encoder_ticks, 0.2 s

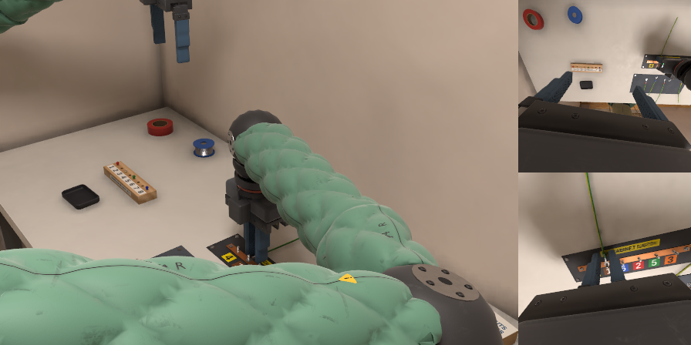R joints 72 11 -93 90 71 -84 71, 702 182 815, 0 0 -100, 18 -98 0, 16. L joints 47 62 -31 116 80 -115 41, 665 442 1100, 0 0 -100, 0 -100 0, 110. Torso joints 716. Camera 335 -536 1419, 40 77 -49, 89 -46 0
2863,2170,992,3075,2860,1096,2851,16,2588,2753,1697,3365,2962,735,2520,110,716

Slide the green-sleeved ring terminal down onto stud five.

2868,2169,985,3074,2864,1103,2852,16,2588,2754,1697,3365,2963,734,2520,110,715
